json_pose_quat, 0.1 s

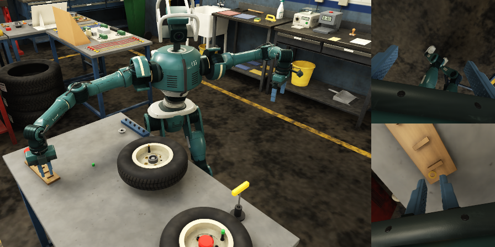R 353 -720 54, 0 0 -100, -13 99 0, 22. L 373 428 245, 0 0 -100, 52 -85 0, 110. Base. Camera 1487 -519 922, -79 31 -53, 36 93 1
{"right": {"position": [0.353, -0.720, 0.054], "rotation": [0.001, 0.067, -0.998, -0.002], "gripper": 0.022}, "left": {"position": [0.373, 0.428, 0.245], "rotation": [0.001, -0.963, -0.271, -0.001], "gripper": 0.110}, "base": [0.000, 0.000, 0.000]}

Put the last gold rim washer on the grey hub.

{"right": {"position": [0.354, -0.721, 0.044], "rotation": [-0.001, 0.065, -0.998, 0.002]}}
